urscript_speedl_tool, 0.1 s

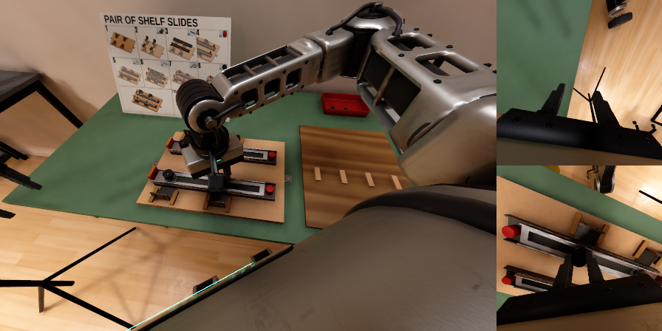R -69 357 212, 0 100 0, -90 0 -44, 24. L -473 316 142, 0 100 0, -14 0 -99, 52. Base. Head -25 54. Camera 393, 0 81 58, 100 0 0

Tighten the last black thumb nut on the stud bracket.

speedl(in_tool([0.000, 0.000, 0.000, 0.00, 0.00, 2.10]), a=5) # right
rq_move(220) # right
speedl(in_tool([0.000, 0.000, 0.000, 0.00, 0.00, 0.00]), a=5) # left
rq_move(134) # left
set_base([0.000, 0.000, 0.00])
set_head([0.00, 0.00])
